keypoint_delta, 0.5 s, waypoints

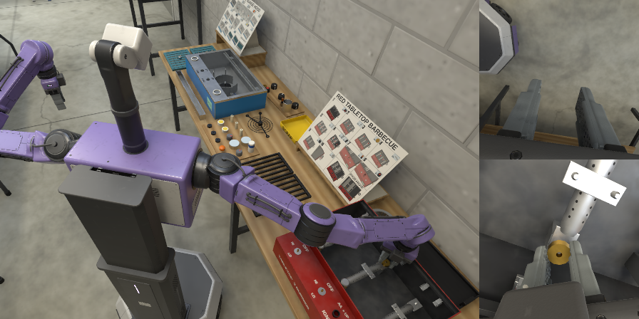R 552 957 455, 0 100 0, -84 0 54, 24. L -662 736 968, 0 100 0, -42 0 91, 40. Base. Camera 1052, 4 73 69, 100 -5 0

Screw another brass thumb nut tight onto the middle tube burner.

R498499500513500492488500508 L499500500 B500500500
